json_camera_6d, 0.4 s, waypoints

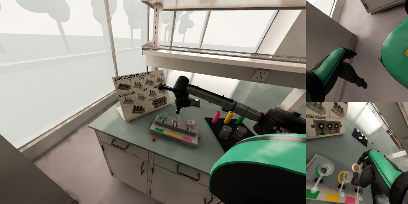R 156 53 603, 3 87 49, 47 -44 76, 17, tips 16 24 107, 17 67 108, 6 44 64, -11 42 58, -22 41 52. L -359 862 339, -12 92 36, 47 37 -80, 96, tips 15 12 123, 21 -106 124, 4 -106 125, -13 -107 122, -28 -104 102. Base. Head -32 28. Camera 1344, 5 -84 -54
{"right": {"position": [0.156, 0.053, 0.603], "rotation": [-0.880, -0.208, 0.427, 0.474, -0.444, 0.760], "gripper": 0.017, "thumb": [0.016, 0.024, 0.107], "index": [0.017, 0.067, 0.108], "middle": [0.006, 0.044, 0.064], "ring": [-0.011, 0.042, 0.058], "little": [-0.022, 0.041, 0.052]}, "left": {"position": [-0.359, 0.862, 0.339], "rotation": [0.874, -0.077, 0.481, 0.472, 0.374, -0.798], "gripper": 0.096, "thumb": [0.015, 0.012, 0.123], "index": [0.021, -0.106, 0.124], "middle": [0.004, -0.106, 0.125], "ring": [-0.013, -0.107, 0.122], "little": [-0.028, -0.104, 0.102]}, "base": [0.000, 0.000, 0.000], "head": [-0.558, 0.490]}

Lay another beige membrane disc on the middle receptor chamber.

{"right": {"position": [0.142, 0.067, 0.581], "rotation": [-0.872, -0.234, 0.430, 0.489, -0.456, 0.743], "gripper": 0.001, "thumb": [0.015, 0.027, 0.105], "index": [0.018, 0.062, 0.106], "middle": [0.006, 0.045, 0.064], "ring": [-0.011, 0.043, 0.058], "little": [-0.021, 0.040, 0.053]}, "left": {"position": [-0.359, 0.862, 0.339], "rotation": [0.874, -0.077, 0.481, 0.472, 0.374, -0.798], "gripper": 0.096, "thumb": [0.015, 0.012, 0.123], "index": [0.021, -0.106, 0.124], "middle": [0.004, -0.106, 0.125], "ring": [-0.013, -0.107, 0.122], "little": [-0.028, -0.104, 0.102]}, "base": [0.000, 0.000, 0.000], "head": [-0.558, 0.490]}
